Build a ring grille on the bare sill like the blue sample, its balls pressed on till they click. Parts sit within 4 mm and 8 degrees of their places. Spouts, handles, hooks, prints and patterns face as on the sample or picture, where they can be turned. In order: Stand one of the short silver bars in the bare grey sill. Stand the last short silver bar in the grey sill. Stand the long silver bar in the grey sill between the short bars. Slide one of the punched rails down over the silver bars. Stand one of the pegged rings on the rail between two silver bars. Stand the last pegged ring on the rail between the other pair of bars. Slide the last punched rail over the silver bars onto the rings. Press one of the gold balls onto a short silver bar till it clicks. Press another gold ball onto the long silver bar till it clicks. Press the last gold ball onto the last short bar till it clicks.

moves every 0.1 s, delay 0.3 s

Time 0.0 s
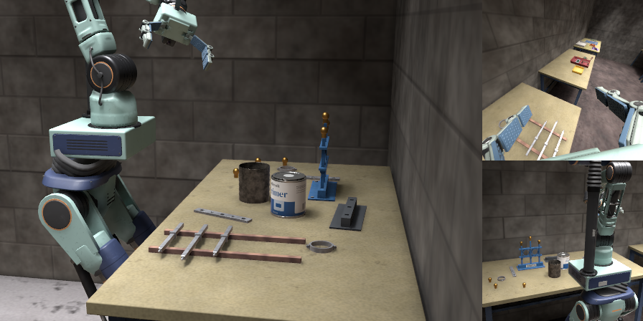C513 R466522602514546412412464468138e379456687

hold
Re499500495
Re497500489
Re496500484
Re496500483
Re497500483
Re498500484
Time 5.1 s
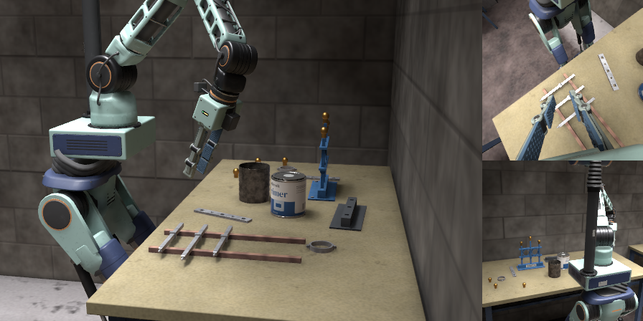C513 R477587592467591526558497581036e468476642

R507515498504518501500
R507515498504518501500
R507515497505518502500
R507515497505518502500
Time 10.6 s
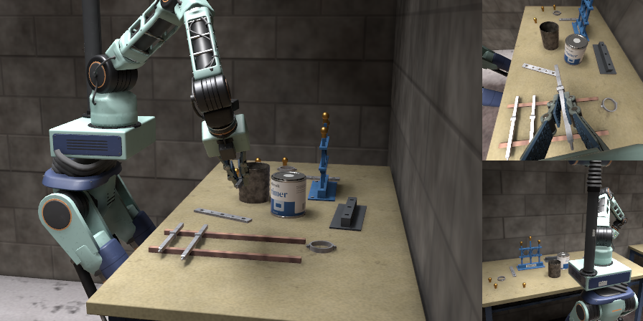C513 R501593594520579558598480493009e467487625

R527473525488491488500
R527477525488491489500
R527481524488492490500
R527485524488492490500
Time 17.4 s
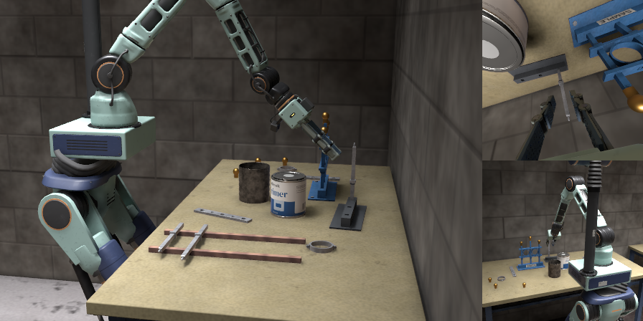C513 R567593668569570480527500596036e471471680

B501481499
R500500500 B501477499
B501473499
B502470499
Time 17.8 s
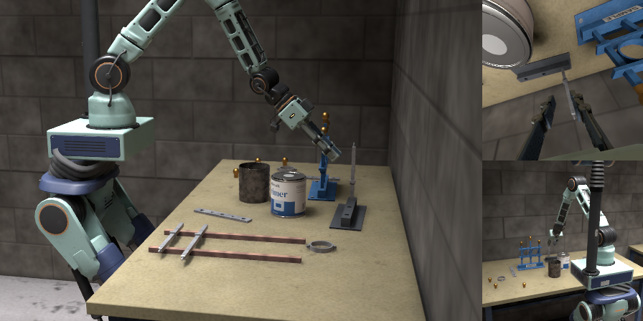C513 R567593663569570480527500596036e470471677

B502467499
B501465498
B501465498
B502464498
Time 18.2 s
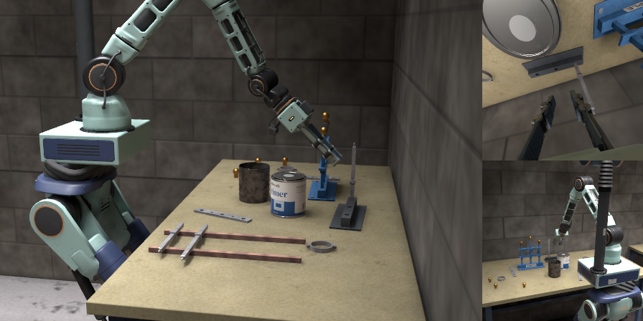C513 R565593650569570480527500596036e469471665

B502465499
B502466499
B501468499
B501471498
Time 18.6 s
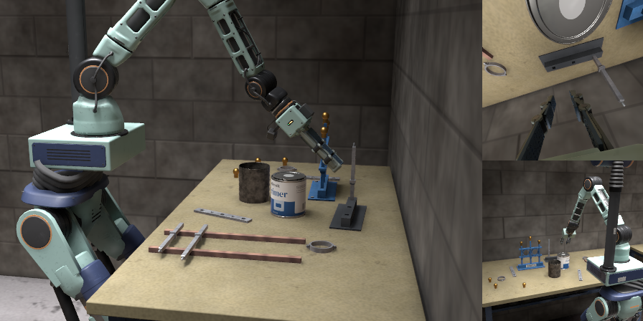C513 R563593634569570480528500596036e467471649

B501474499
B501479499
B501484499
B501489499
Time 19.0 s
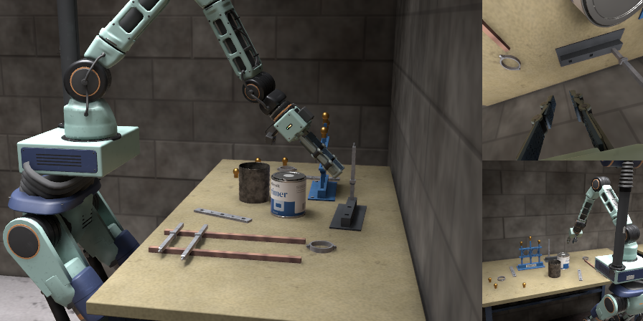C513 R561593619569570479528500596036e465471635

B500494500
hold
hold
hold
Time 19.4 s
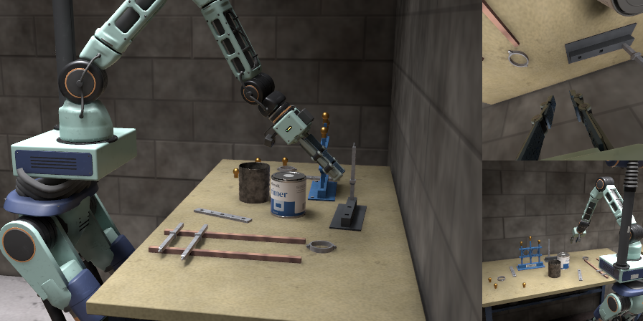C513 R560593613569570479528500596036e464471627

hold
R495501499503501501500
R488503497506503501500
R479505494510505502500
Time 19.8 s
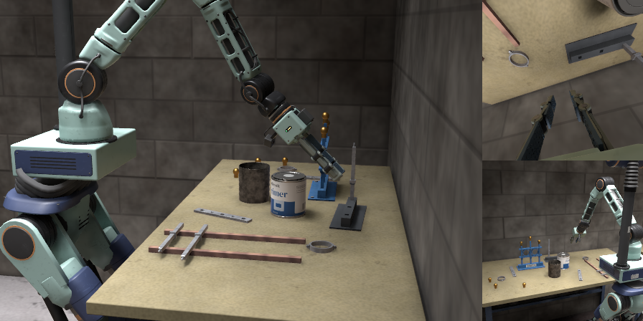C513 R560593613569570479528500596036e464471627

R472507494514506504500
R467507493517508505500
R466508492517509505500
R467509492516509505500
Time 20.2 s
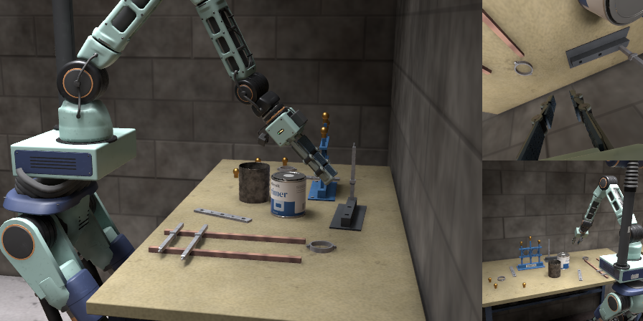C513 R553595611566574484534490594036e462469622

R467509493516508506500
R467508492517508506500
R466508492516509506500
R466508493515509507500
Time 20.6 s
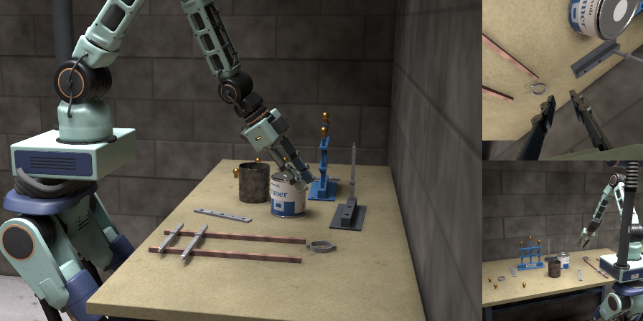C513 R538598608559581495547471583036e455466606

R467508493516509508500
R467508492516510508500
R466508492515510508500
R467508493514509508500
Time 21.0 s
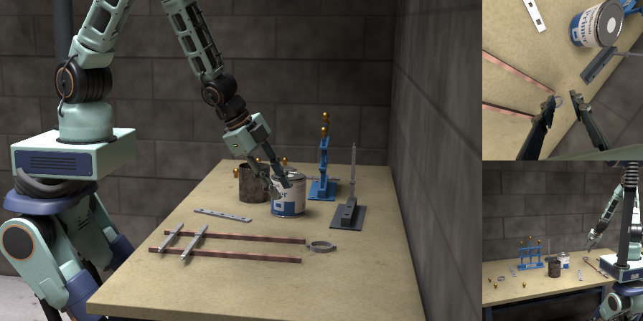C513 R524602605551586507561458567036e447466590

R466508493514510509500
R467508492514510510500
R466508492514510510500
R467507493513510510500
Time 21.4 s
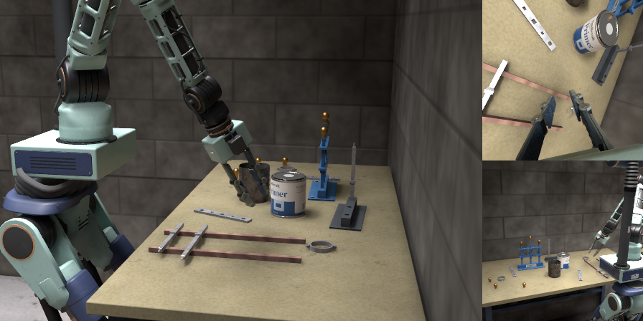C513 R510605602544588518573453549036e436468575

R466507493512510511500
R466508493512509511500
R467508492512509511500
R466508492512510512500
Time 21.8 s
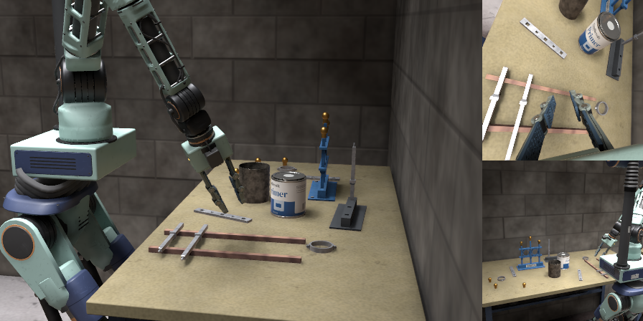C513 R496608599535588531586457527036e427471567

R466507493511510513500
R466507493511509513500
R467508492511509513500
R467508492510509513500
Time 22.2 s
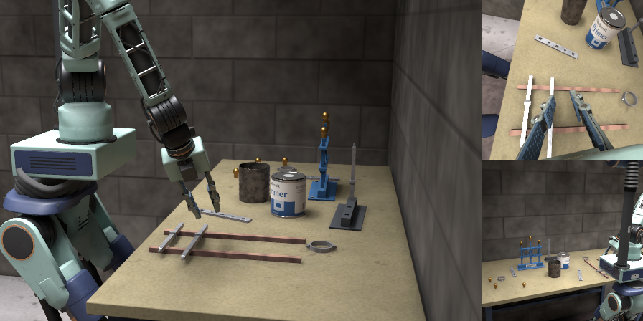C513 R479612595524586545596471504036e422473563

R469508493509508513500
R477512495507505510500
R486515497504503507500
R494512499
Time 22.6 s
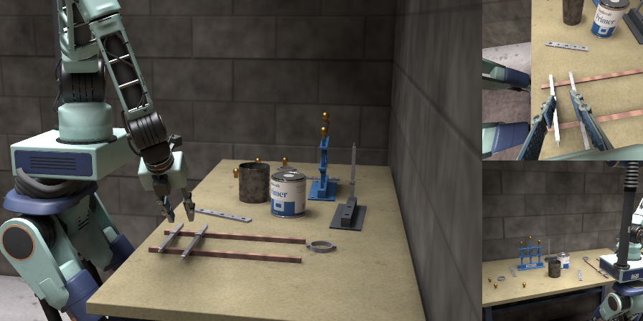C513 R464615592516581556599490486036e421476559

R498507500
hold
hold
hold
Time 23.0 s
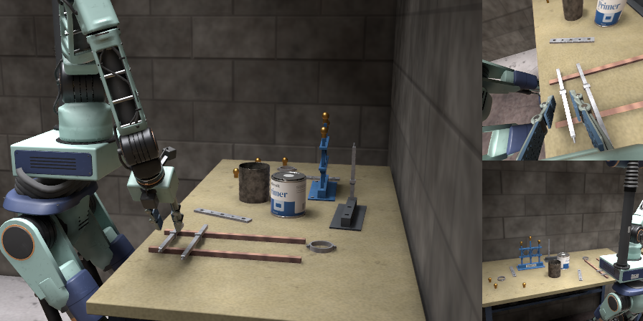C513 R458620591512579560598500482036e423481554

R501506500
R501512500
R501516500
R500516500
R500512500
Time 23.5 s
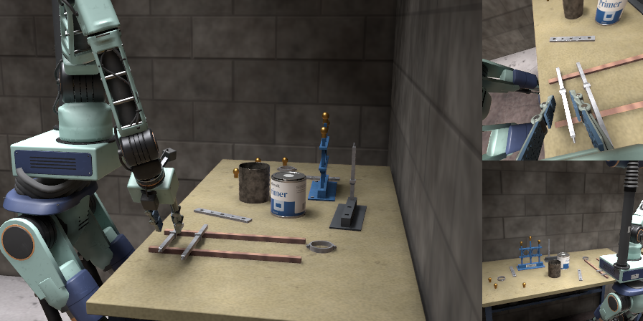C513 R458622591511579560598500482036e424483554

R500508500
hold
hold
R500500500500500500464
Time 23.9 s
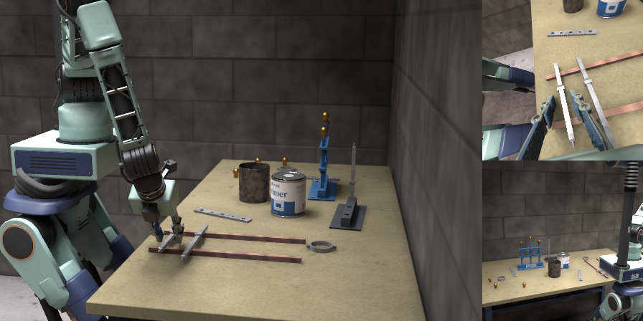C513 R459628591511579560598500482036e425489550

R500500500
hold
hold
hold
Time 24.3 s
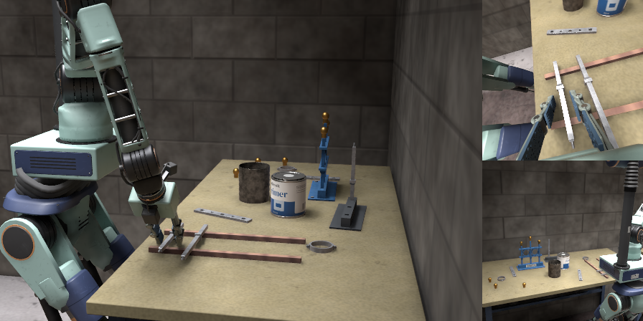C513 R459629591511579560598500482036e426489549

hold
hold
hold
R500492500
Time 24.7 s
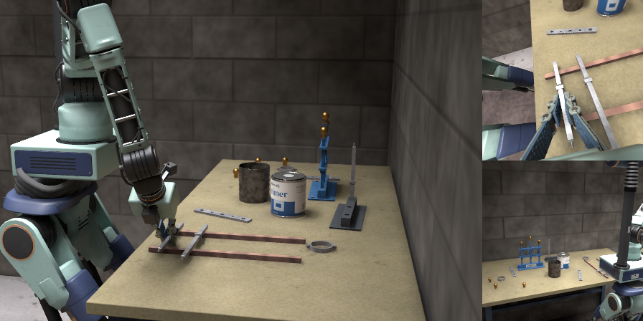C513 R459629591511579560598500482009e426489549

R500483500
R500471501
R500460501
R500455500
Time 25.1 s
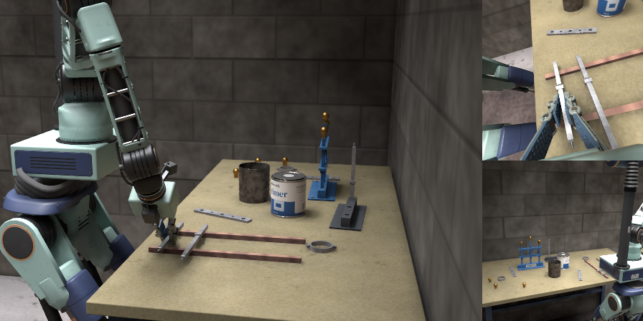C513 R459629591511579560598500482009e425488550

R500455500
R501465500
R500479501
R500490500
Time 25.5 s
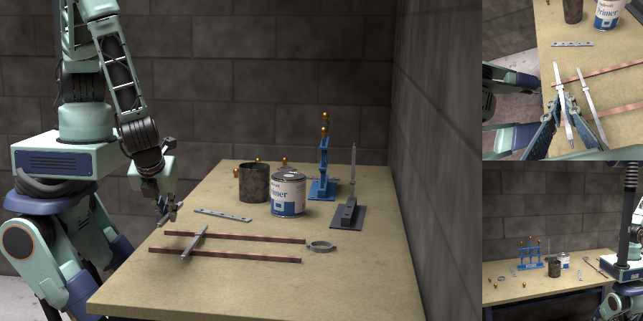C513 R458612591511580559598499482009e422474561

Re496500498
hold
R500500500
R500500500
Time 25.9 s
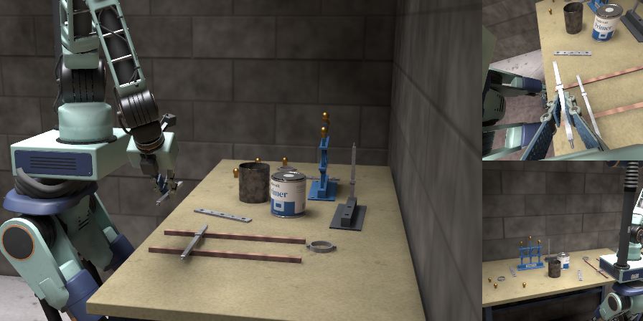C513 R458601591511580559598500482009e419466570

R500505500e500506500
R500513500e500514500
R500520500e500520499
R500523500e501523497
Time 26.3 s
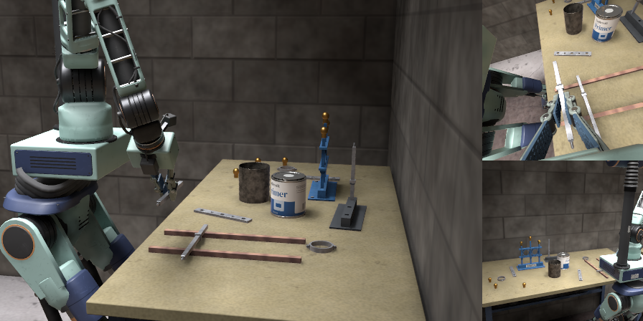C513 R459601591511580560598500482009e418467569

R500523500e501522497
R500519500e499519501
R500511500e498513506
hold
